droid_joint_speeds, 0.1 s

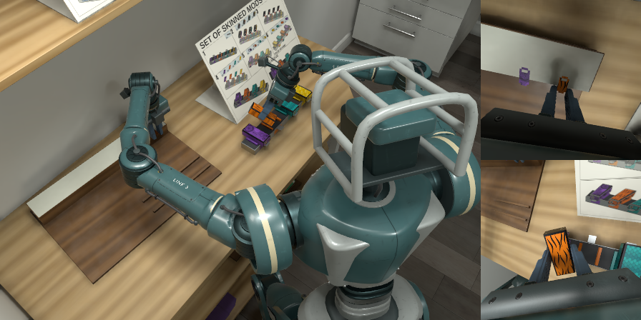R joints 90 19 -87 81 -75 67 2, 509 45 918, -1 50 -87, 83 -48 -28, 37. L joints 92 43 -97 57 -86 87 43, 584 379 861, -1 1 -100, 49 -87 -1, 17. Torso joints 309. Base. Camera -337 350 1876, 58 -15 -80, -29 -96 -3

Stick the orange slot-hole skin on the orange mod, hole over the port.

[-0.11, 0.18, 0.04, 0.12, 0.45, -0.38, -0.72, 0.99, 0.06, -0.01, -0.11, 0.00, 0.08, -0.03, 0.00, 0.86, -0.004, 0.000, 0.000, 0.00]
